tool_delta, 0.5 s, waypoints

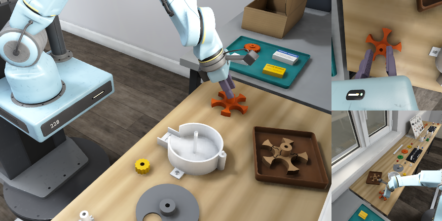R 162 466 636, 48 87 -12, -24 0 -97, 32. Camera 518, 0 64 77, 100 0 0

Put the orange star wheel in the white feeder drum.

R491498518
